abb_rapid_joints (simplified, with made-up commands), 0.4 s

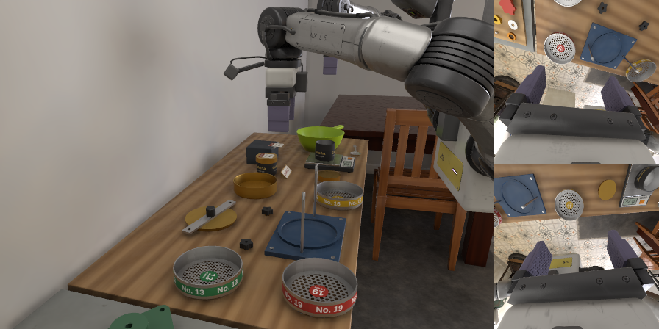R joints 146 40 -111 104 -46 97 -121, 407 -193 415, 0 0 -100, 0 -100 0, 94. L joints 136 46 -116 95 121 -97 44, 494 279 358, 0 0 -100, 0 -100 0, 94. Torso joints 222. Base. Camera 402 1033 524, 20 -92 -33, -98 -21 -2
T_ROB_R: MoveAbsJ [145.8,40.3,-111.5,104.4,-46.5,97.2,-121.2], v10, fine, tool0;
T_ROB_R: g_MoveTo 94.0;
T_ROB_L: MoveAbsJ [136.5,45.8,-115.8,95.2,121.4,-97.0,44.0], v10, fine, tool0;
T_ROB_L: g_MoveTo 94.0;
Set_torso [222.2];
Set_base [0.0,0.0,0.0];

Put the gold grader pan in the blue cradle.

T_ROB_R: MoveAbsJ [146.0,40.6,-111.4,105.3,-46.1,97.0,-120.7], v200, fine, tool0;
T_ROB_L: MoveAbsJ [136.7,46.3,-115.9,96.2,121.6,-97.0,44.5], v150, fine, tool0;
Set_base [59.0,-5.9,3.6];
